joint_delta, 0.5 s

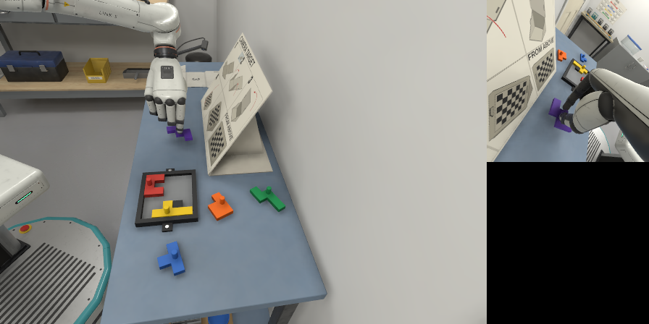R joints -58 37 72 -68 110 87, 483 446 866, -1 0 -100, 51 -86 0, 0, tips 22 53 176, 24 81 177, 9 62 95, -14 57 84, -30 57 76. Torso joints 372. Base. Camera 887 -137 1352, -22 71 -67, 93 36 7

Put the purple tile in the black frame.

R598284780573091351501t502516495i502484494m500501495r499503496l500502496 B500500500
